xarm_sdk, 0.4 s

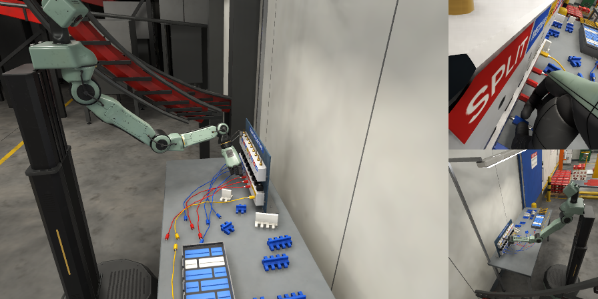R 778 59 61, 32 13 -94, -4 -99 -15, 1, tips 22 40 130, 25 67 130, 8 54 75, -14 52 67. Base. Camera 387 -1327 885, 19 88 -43, 98 -21 1
arm.set_servo_cartesian([778.2, 59.5, 61.4, -171.2, -18.1, -5.0])
arm.set_gripper_position(6)
arm.move_thumb(22.4, 40.3, 129.8)
arm.move_index(24.7, 66.7, 130.2)
arm.move_middle(8.3, 53.8, 75.2)
arm.move_ring(-13.5, 51.8, 67.2)
base.move(0.0, 0.0, 0.0)

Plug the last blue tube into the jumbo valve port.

arm.set_servo_cartesian([741.9, 67.5, 73.2, -173.0, -18.8, -1.6])
arm.set_gripper_position(3)
arm.move_thumb(23.6, 47.3, 125.8)
arm.move_index(25.6, 61.7, 128.2)
arm.move_middle(8.3, 53.8, 75.6)
arm.move_ring(-13.5, 51.9, 67.1)
base.move(0.2, 0.0, 0.0)
